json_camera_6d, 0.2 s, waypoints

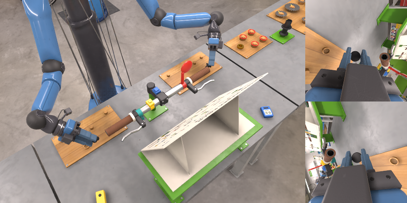R -254 162 970, 82 42 39, -57 63 52, 29. L 304 -197 1205, -7 99 15, -24 13 -96, 29. Base. Camera 973, -6 -61 -79
{"right": {"position": [-0.254, 0.162, 0.970], "rotation": [0.028, 0.650, -0.760, -0.571, 0.634, 0.521], "gripper": 0.029}, "left": {"position": [0.304, -0.197, 1.205], "rotation": [0.969, 0.100, -0.226, -0.237, 0.128, -0.963], "gripper": 0.029}, "base": [0.000, 0.000, 0.000]}

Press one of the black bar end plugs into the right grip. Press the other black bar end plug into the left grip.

{"right": {"position": [-0.249, 0.162, 0.958], "rotation": [0.007, 0.722, -0.691, -0.467, 0.614, 0.636], "gripper": 0.000}, "left": {"position": [0.307, -0.194, 1.190], "rotation": [0.979, 0.167, -0.118, -0.124, 0.025, -0.992], "gripper": 0.000}, "base": [0.000, 0.000, 0.000]}
